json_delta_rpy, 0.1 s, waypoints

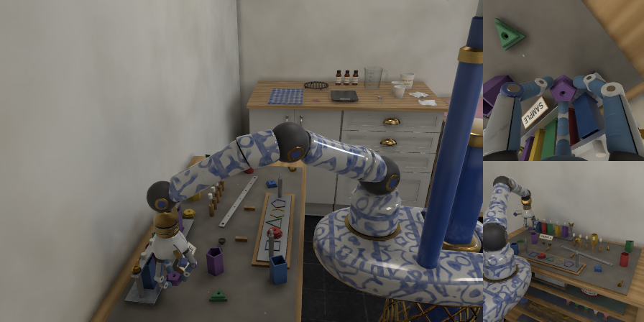R 595 275 957, 1 1 -100, 98 20 1, 37, tips 0 -26 146, 22 12 146, -24 14 146. Base. Camera 253 993 1681, 18 -88 -45, -98 -18 -4

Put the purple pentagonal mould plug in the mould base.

{"arm": {"position": {"x": -38.5, "y": -76.9, "z": 41.7}, "rotation": {"roll": -0.1, "pitch": 0.2, "yaw": 0.0}, "grip": 0.16, "thumb": {"thumb_x": 0.0, "thumb_y": 9.1, "thumb_z": -3.2}, "index": {"index_x": -12.0, "index_y": -6.1, "index_z": -5.0}, "middle": {"middle_x": 13.6, "middle_y": -7.5, "middle_z": -5.5}}, "base": {"forward": 0.5, "left": 0.2, "turn_left": 0.0}}
